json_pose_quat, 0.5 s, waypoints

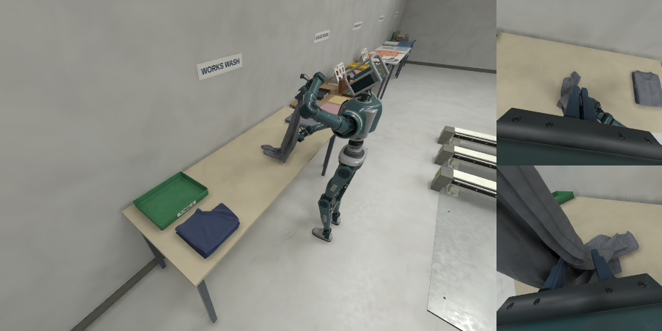R 480 100 136, 52 77 -38, 82 -57 -2, 45. L 435 154 558, 66 -6 -75, -10 -99 -1, 4. Base. Camera -185 1534 1110, 48 -61 -62, -80 -61 -2
{"right": {"position": [0.480, 0.100, 0.136], "rotation": [0.265, -0.737, -0.382, -0.491], "gripper": 0.045}, "left": {"position": [0.435, 0.154, 0.558], "rotation": [0.016, 0.933, -0.048, 0.355], "gripper": 0.004}, "base": [0.000, 0.000, 0.000]}

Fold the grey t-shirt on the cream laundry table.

{"right": {"gripper": 0.025}, "left": {"rotation": [0.017, 0.933, -0.048, 0.357], "gripper": 0.006}}
